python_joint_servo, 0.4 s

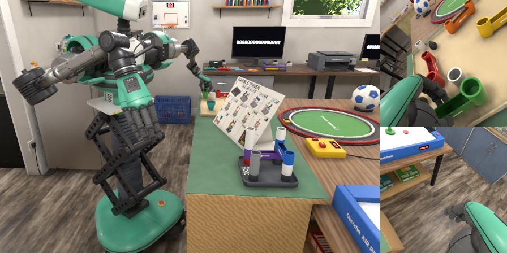R joints 77 63 -48 92 -110 91 -123, 560 -349 1074, -8 33 -94, 85 -47 -24, 96, tips 15 -12 123, 21 106 124, 4 106 125, -13 107 122, -28 104 102. L joints 94 91 134 48 -81 -70 -113, -64 799 812, 0 0 -100, -82 -57 0, 20, tips 15 -31 124, 23 -66 125, 6 -66 125, -10 -41 58, -22 -41 53. Torso joints 255. Base. Camera 1053 -801 1338, -57 72 -38, 79 62 0
right.servo_j([1.352, 1.097, -0.834, 1.603, -1.921, 1.585, -2.148])
right.gripper.move(0.096)
right.move_thumb(0.015, -0.012, 0.123)
right.move_index(0.021, 0.106, 0.124)
right.move_middle(0.004, 0.106, 0.125)
right.move_ring(-0.013, 0.107, 0.122)
right.move_little(-0.028, 0.104, 0.102)
left.servo_j([1.642, 1.596, 2.338, 0.831, -1.419, -1.230, -1.969])
left.gripper.move(0.020)
left.move_thumb(0.015, -0.031, 0.124)
left.move_index(0.023, -0.066, 0.125)
left.move_middle(0.006, -0.066, 0.125)
left.move_ring(-0.010, -0.041, 0.058)
left.move_little(-0.022, -0.041, 0.053)
torso.move(0.255)
base.move(0.000, 0.000, 0.000)

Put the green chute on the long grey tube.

right.servo_j([1.347, 1.098, -0.835, 1.603, -1.921, 1.581, -2.148])
left.servo_j([1.562, 1.458, 2.030, 0.945, -1.127, -1.467, -1.896])
left.gripper.move(0.005)
left.move_thumb(0.018, -0.056, 0.114)
left.move_index(0.022, -0.050, 0.120)
left.move_middle(0.005, -0.053, 0.120)
left.move_ring(-0.011, -0.042, 0.056)
left.move_little(-0.022, -0.042, 0.051)
torso.move(0.257)
